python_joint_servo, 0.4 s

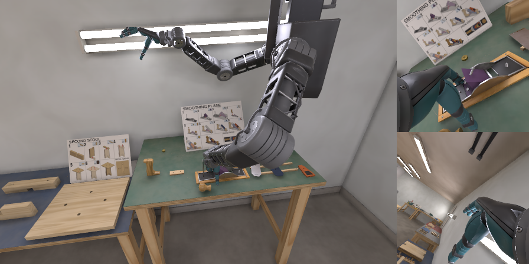R joints 67 -2 -43 78 1 -45 37, 720 129 648, 75 35 -57, 52 24 82, 96, tips 15 -12 123, 21 106 124, 4 106 125, -13 107 122. L joints 24 66 -78 109 63 -22 -24, 307 225 30, -6 2 -100, -44 90 4, 95, tips 15 12 123, 22 -96 127, 7 -101 126, -10 -41 66. Torso joints 598. Base. Camera 138 926 680, 29 -83 -47, -95 -30 -5
right.servo_j([1.162, -0.041, -0.752, 1.369, 0.017, -0.783, 0.651])
right.gripper.move(0.096)
right.move_thumb(0.015, -0.012, 0.123)
right.move_index(0.021, 0.106, 0.124)
right.move_middle(0.004, 0.106, 0.125)
right.move_ring(-0.013, 0.107, 0.122)
left.servo_j([0.414, 1.148, -1.355, 1.897, 1.106, -0.387, -0.412])
left.gripper.move(0.095)
left.move_thumb(0.015, 0.012, 0.123)
left.move_index(0.022, -0.096, 0.127)
left.move_middle(0.007, -0.101, 0.126)
left.move_ring(-0.010, -0.041, 0.066)
torso.move(0.598)
base.move(0.000, 0.000, 0.000)

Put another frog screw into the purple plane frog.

right.servo_j([1.163, -0.035, -0.752, 1.373, 0.023, -0.784, 0.646])
left.servo_j([0.412, 1.124, -1.353, 1.893, 1.087, -0.396, -0.394])
left.gripper.move(0.096)
left.move_index(0.029, -0.125, 0.115)
left.move_middle(0.007, -0.116, 0.124)
left.move_ring(-0.010, -0.041, 0.065)
